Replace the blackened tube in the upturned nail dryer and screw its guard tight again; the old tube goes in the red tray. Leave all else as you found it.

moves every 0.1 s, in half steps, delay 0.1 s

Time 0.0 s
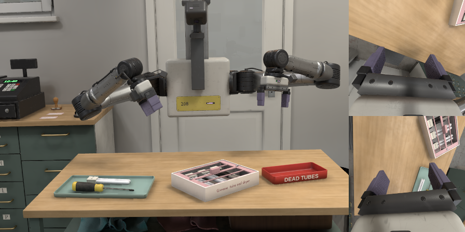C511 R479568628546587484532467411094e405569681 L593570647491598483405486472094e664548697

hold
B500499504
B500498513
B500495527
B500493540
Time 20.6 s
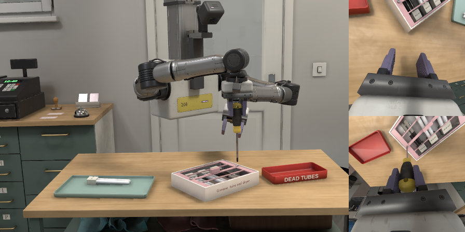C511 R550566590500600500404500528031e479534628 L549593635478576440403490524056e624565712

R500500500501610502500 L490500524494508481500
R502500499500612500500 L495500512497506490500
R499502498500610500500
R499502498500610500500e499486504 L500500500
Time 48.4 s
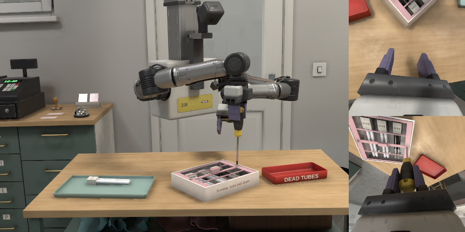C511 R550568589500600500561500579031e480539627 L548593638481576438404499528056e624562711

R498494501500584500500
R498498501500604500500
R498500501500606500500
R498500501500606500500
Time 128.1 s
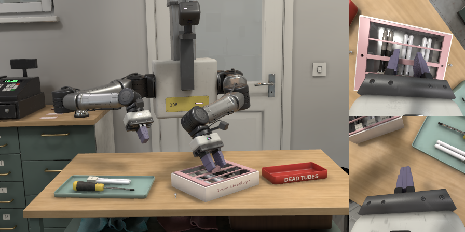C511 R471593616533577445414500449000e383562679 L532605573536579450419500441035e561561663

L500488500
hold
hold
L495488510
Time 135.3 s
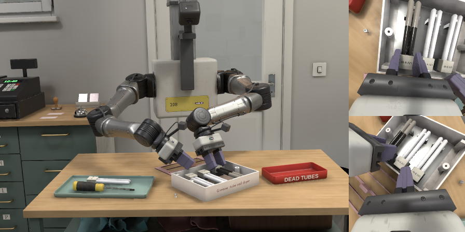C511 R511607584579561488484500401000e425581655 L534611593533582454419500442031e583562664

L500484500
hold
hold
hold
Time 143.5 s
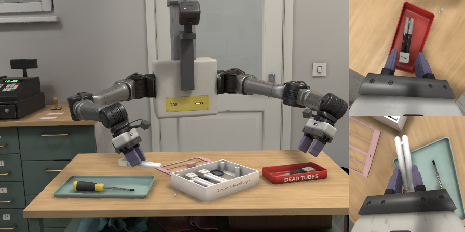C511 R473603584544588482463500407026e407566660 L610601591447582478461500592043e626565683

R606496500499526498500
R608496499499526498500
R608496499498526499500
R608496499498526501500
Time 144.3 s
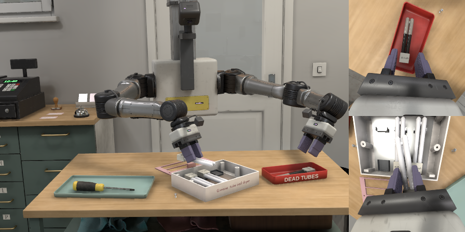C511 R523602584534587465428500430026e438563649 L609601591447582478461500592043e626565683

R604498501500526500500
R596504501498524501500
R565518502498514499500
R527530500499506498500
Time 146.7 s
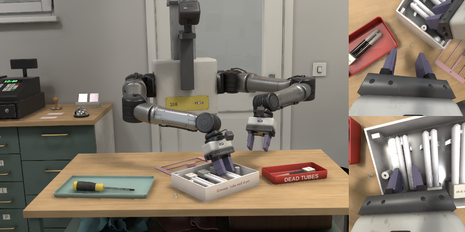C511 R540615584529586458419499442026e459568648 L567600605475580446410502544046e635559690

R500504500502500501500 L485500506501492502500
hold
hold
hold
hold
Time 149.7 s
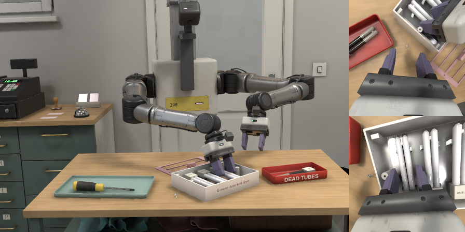C511 R540616584529587460419500442041e459568648 L566600606477580445409501541049e634558689

hold
R499484498 L488500503500492500500
R498464499 L474500505500484500500
R491436498 L455498509500476500500
R479422500502502501500 L441498513500468500503
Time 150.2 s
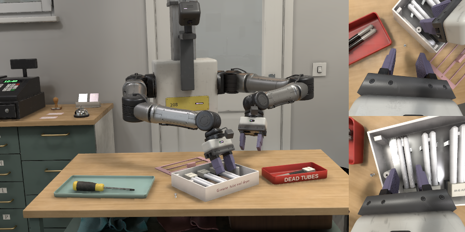C511 R540610584529587460419500442041e458564648 L562600607481580444406501533049e631558686

R448440499505502503500 L434498515498464501500
R416470498508504506497 L434500517498464501500
R399492498510504505500 L432500518500464500500
R398500499510504505500 L434500517500462500503
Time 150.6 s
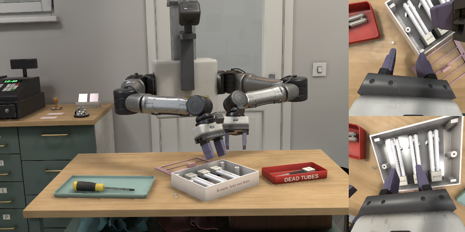C511 R524599584525590463417500444041e445559648 L546600611498580440400501504052e619558677

R397502497510504505495 L436500517498462501500e427494459
R399500496510504505497 L436498517498462501500
R399500496510504505500 L436498517500464500500
R397500497510506505500 L435500519500464500500
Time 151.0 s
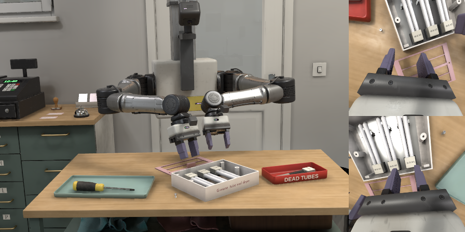C511 R504599583521593469416501446035e429559650 L534600614514579440402500478053e602558669

R398502499510506507500 L435500519500464500500
R399502498510504507497e445490518 L435500519500462500503
R401500498510504505500 L437508519498464501500
R405500497510504505500 L442516517498468501500e419504488
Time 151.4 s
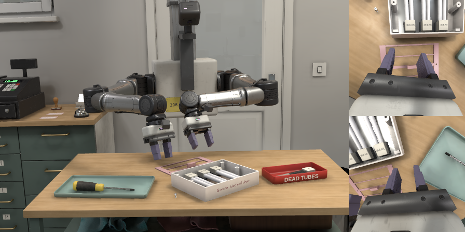C511 R479599583515596476414501450032e417557654 L518600619531579447414500449053e583559664

R427502499507504504500 L464530511500480500500e448508494
R454500499505502503500 L487536504500492500500e477516499
R479500500 L502528501
hold
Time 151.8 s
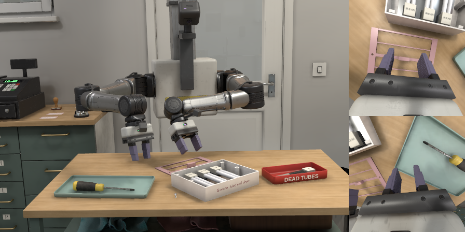C511 R468599583513597480413501451032e412557657 L513606621536579450419500441056e575562663

hold
hold
hold
L500500500
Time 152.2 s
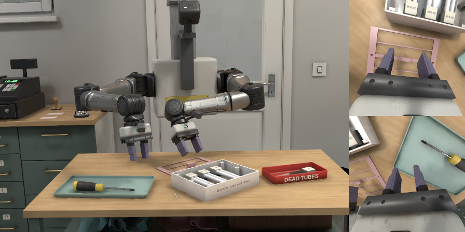C511 R468600583513597480413501451032e412557657 L513606620536579450419500442056e576562663

hold
hold
R487500500502502499500 L500514500
R470500498502502501497 L502530499
R448500499505502503500 L502542499
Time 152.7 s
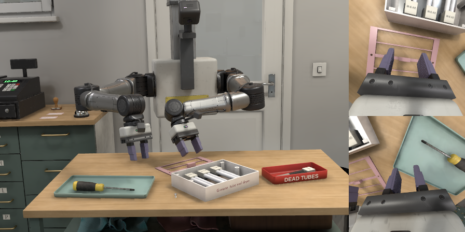C511 R466600583513597480412502452032e410557657 L513608620536579450419500442056e576564663

R435500500507502504500 L502544499
R444500500505502503500 L499534498
R462500499503502503500 L500524500
R483500499 L500512500
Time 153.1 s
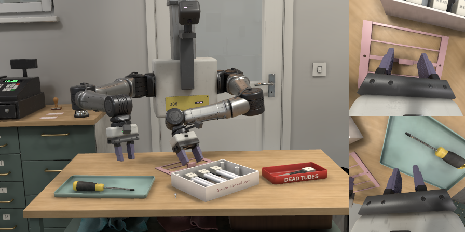C511 R453600583510598484412501453029e406557660 L513617620536579450419500442056e575568664

hold
hold
L500500500500500500460
L500500500500500500460
L500500500500500500460
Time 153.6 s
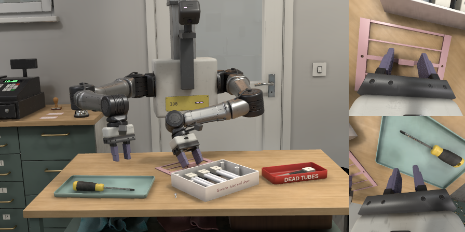C511 R453600582509598484412501453029e406556660 L514618620536579450419500442056e575568664

hold
hold
L500500500500500500460
L500500500500500500462
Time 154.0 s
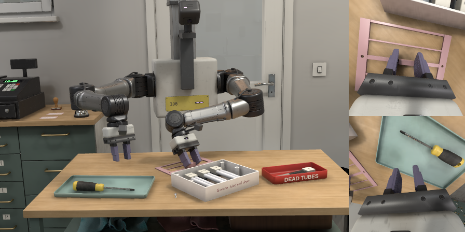C511 R453600582509598484412501453029e406556660 L514618620536579450419500442035e575568664

hold
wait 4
R485500500502500499500 L500480500
R466500499502502501497 L502458499
R441500499505504503500 L504430491
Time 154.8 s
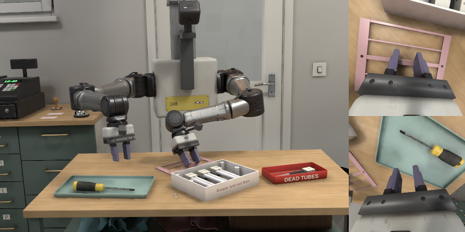C511 R451600583509598485411501454029e405556660 L514615620536579450419500442035e576566664

R420500498507504504500 L506416479
R410500497510504505500 L518428449
R405500497510504505500 L531456420
R405500497508504506500 L537474406
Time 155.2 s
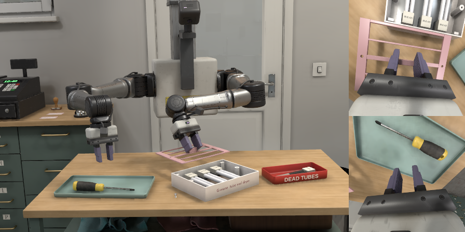C511 R433600582506599491410501456026e401556663 L517600612536579450419500442035e577558663

R406500499508504506497 L536480402
R408500498510504505500 L536482402
R414500498510504505500 L536482402
R435500498506502505500 L538482401
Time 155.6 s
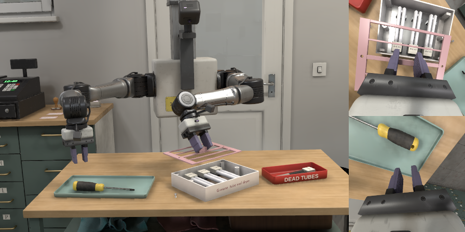C511 R411600582502600498409501459023e400556664 L526595588536579451419500441035e572556663

R458500500503502503500 L535486406
R479500500 L524498433
L514510463
L506512484
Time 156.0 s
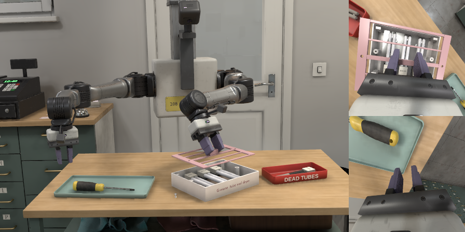C511 R405600582500600500408500460023e400555663 L531593574536579450419500442035e562556663

L503506495
hold
hold
hold
L498518501496500499500
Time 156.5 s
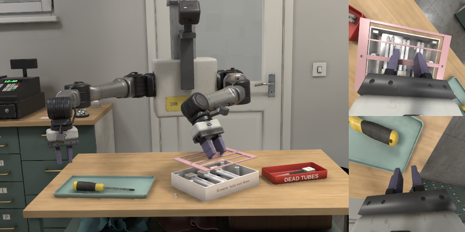C511 R405600582500600500408500460023e400555663 L532594573536579450419500442035e562556663

L496534499491500496500
L496540499491500496500
L498536499
L500530500498500501500
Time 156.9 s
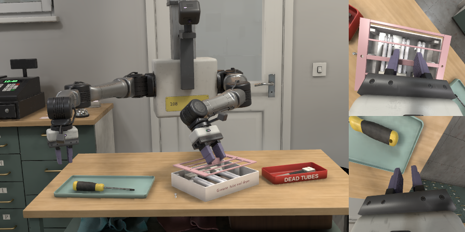C511 R405600582500600500408500460023e400555663 L531601573537575446419498442035e562561663

L500518500498500501500
L502510506
L503504510
L501506504506500500500
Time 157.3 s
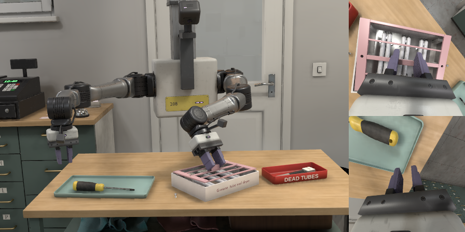C511 R405600582500600500408500460023e400555663 L531605573537575445419497442035e564562663

L499512498511500503500
L499514496509500504500
L499510496504500501500
hold
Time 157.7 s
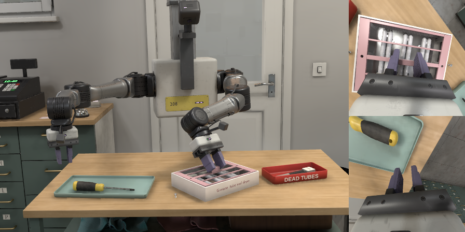C511 R405600582500600500408500460023e400555663 L531607573536579450419500442035e560564664

hold
hold
L500502500500500500521
hold
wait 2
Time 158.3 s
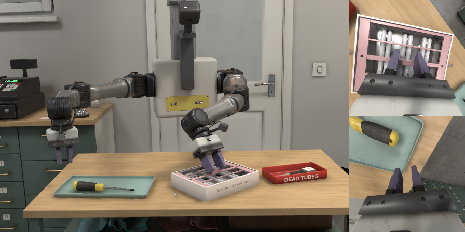C511 R405600582500600500408500460023e400555663 L531608573536579450419500442038e560564664

hold
hold
hold
hold
L502484499
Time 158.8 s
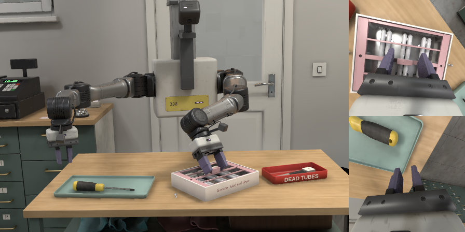C511 R405600582500600500408500460023e400555663 L531608573536579450419500442055e560564664

L505466503502500501496
L517454514508502506500
L531456528515504510489
L543472540523506514500
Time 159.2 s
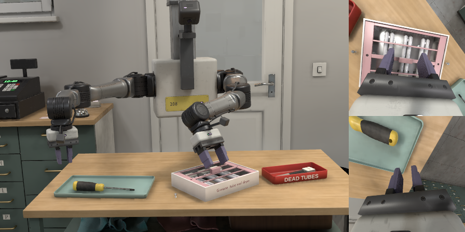C511 R405600582500600500408500460023e400555663 L533600575533582453418500442049e568558663

L550494548528506517493
L551506552530506518500
L551508552530508518494
L551508552530508518500
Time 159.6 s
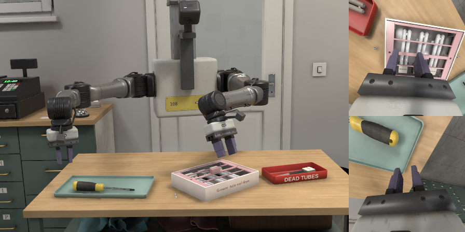C511 R405600582500600500408500460023e400555663 L545599587519594472415501447032e586558665

L553508551530506518493
L551508552528506519500
L550512550528506519497
L542538542525506514500
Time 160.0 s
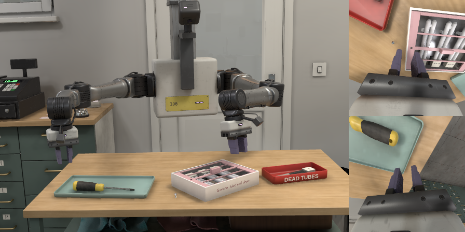C511 R405600582500600500408500460023e400555663 L555600596506599489413500451022e600561668

L527562529517504509500
L513560517510502505500
L504544505
L502524499
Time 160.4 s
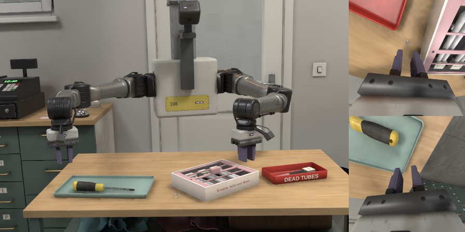C511 R405600582500600500408500460023e400555663 L560611602500600500411500453022e604568671

hold
hold
hold
hold
L500514500
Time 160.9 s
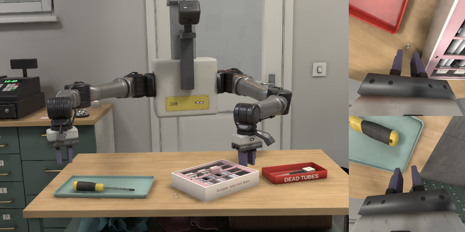C511 R405600582500600500408500460023e400555663 L560613602500600500412500453022e604569671

L500528500
L500532500
L500526500
L500514500
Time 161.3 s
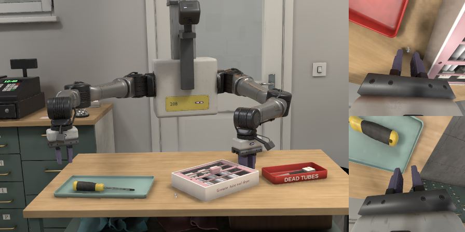C511 R405600582500600500408500460023e400555663 L560619602500600500412500453022e604572671

hold
hold
L500500500500500500497
hold
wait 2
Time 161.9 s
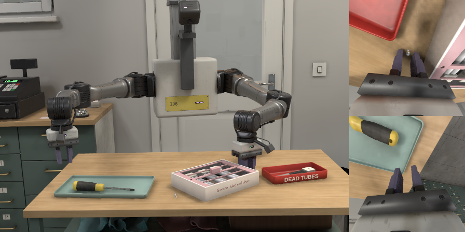C511 R405600582500600500408500460023e400555663 L560620602500600500412500453019e604572671

hold
L500500500500500500497
hold
L500500500500500500497
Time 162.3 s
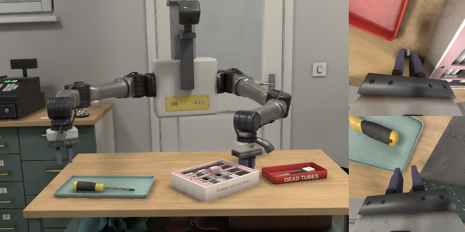C511 R405600582500600500408500460023e400555663 L560620602500600500412500453016e604572671

hold
L500500500500500500497
hold
L500500500500500500497
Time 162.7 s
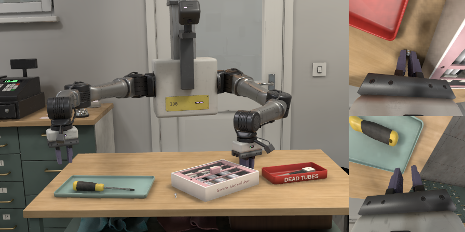C511 R405600582500600500408500460023e400555663 L560620602500600500412500453008e604572671

hold
hold
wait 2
L500480500
L499456498
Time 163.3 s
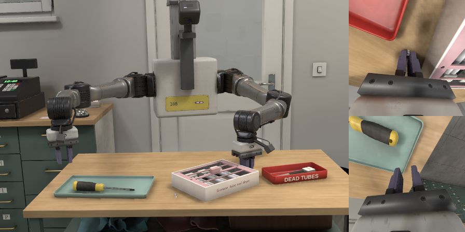C511 R405600582500600500408500460023e400555663 L560618602500600500412500453008e604571671

L491432492
L478422483
L455448467
L437482456
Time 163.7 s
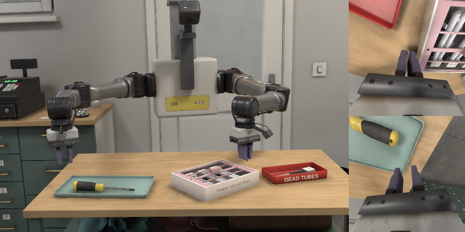C511 R405600582500600500408500460023e400555663 L554604596500600500412500453008e598564668

L449502467
L475508485
L496508495
hold
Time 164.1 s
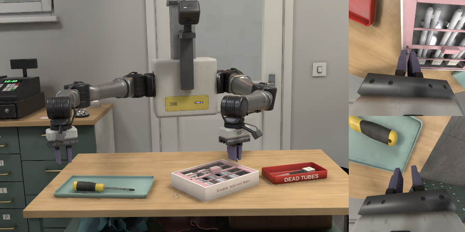C511 R405600582500600500408500460023e400555663 L548605593500600500411500453008e587563665

hold
hold
hold
hold
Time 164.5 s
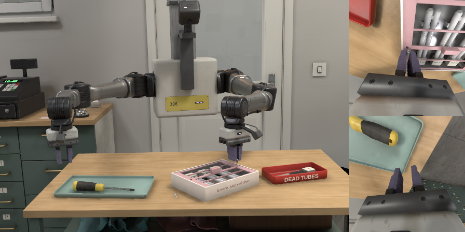C511 R405600582500600500408500460023e400555663 L548606593500600500411500453008e587563665

hold
L501508502
L501514502
L501514502
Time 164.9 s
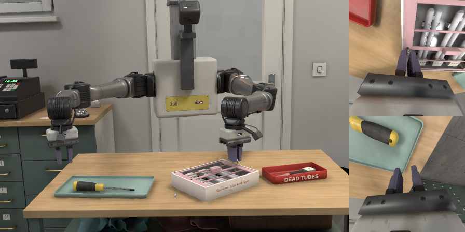C511 R405600582500600500408500460023e400555663 L549607593500600500412500453008e588564665

L500510500
L500508500
L500508500
L500506500
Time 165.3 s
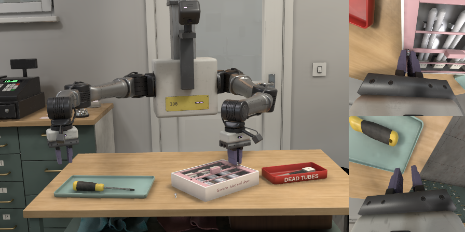C511 R405600582500600500408500460023e400555663 L549609593500600500412500453008e588565665

L499504498
L498502499
L500502500
hold
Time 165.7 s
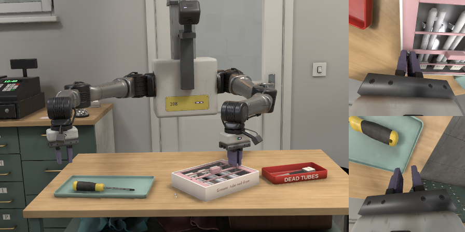C511 R405600582500600500408500460023e400555663 L548610593500600500411500453008e587565665

hold
L500500500500500500514
hold
hold
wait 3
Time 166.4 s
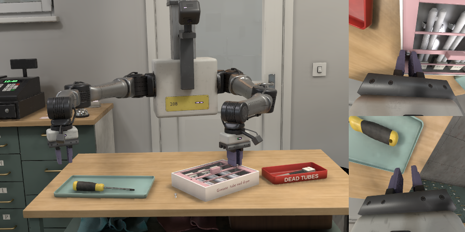C511 R405600582500600500408500460023e400555663 L548610593500600500411500453022e587565665

hold
hold
L500478500
L500458500
L500450500
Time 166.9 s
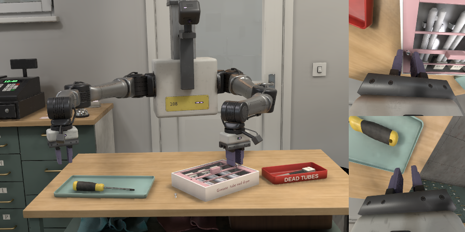C511 R405600582500600500408500460023e400555663 L548605593500600500412500453022e588563665

L500456500
L500472500
hold
hold
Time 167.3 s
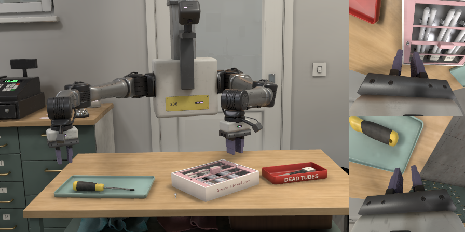C511 R405600582500600500408500460023e400555663 L548599593500600500412500453022e588560665

B500500501
B500500508
B500500522
B500500538
B500500551
